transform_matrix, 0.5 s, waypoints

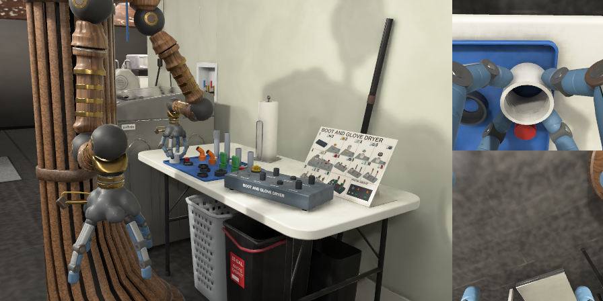R 301 -599 92, 0 0 -100, 42 91 0, 195, tips 0 -110 179, 109 0 179, 0 109 179, -109 0 179. L 32 729 48, 0 0 -100, -100 0 0, 50, tips 0 35 178, 36 0 178, 0 -35 178, -34 0 178. Base. Camera 720 -1440 547, -17 96 -20, 98 18 2
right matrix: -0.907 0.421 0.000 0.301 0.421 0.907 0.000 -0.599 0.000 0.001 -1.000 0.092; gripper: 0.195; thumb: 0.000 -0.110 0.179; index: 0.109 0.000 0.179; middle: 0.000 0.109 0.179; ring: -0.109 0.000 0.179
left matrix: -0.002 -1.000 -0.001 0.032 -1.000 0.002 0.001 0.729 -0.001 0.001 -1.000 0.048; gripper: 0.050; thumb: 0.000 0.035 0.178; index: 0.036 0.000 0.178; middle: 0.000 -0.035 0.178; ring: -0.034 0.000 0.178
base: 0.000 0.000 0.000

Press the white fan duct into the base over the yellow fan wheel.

right matrix: -0.907 0.421 0.000 0.301 0.421 0.907 0.002 -0.599 0.001 0.002 -1.000 0.093
left matrix: -0.002 -1.000 -0.002 0.033 -1.000 0.002 0.002 0.727 -0.002 0.002 -1.000 0.052; gripper: 0.035; thumb: 0.000 0.011 0.165; index: 0.000 0.000 0.157; middle: 0.000 0.003 0.156; ring: 0.001 0.000 0.157
